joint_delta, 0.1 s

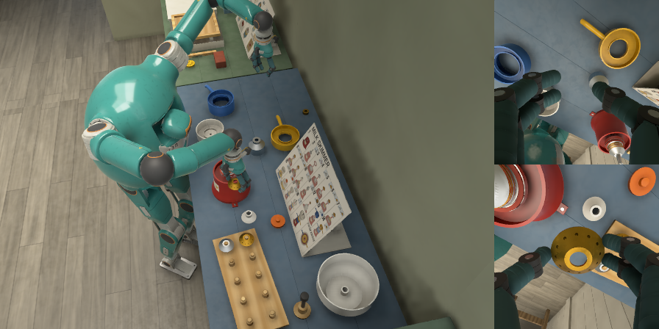R joints 112 47 -101 106 106 -67 94, 413 -73 208, 0 0 -100, 95 -32 0, 53, tips 0 -36 145, 12 34 147, -12 35 147. L joints 116 108 -100 116 -71 91 4, 332 422 324, 0 1 -100, 91 -42 0, 33, tips 0 26 145, 12 -25 146, -12 -24 146. Torso joints 487. Base. Camera 862 -899 1470, -27 57 -78, 92 39 -4

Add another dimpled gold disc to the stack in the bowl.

R549454521527531493637497t500502500i500499500m500498500 L502503502502500502500501t500500500i500500500m500500500 B500500500
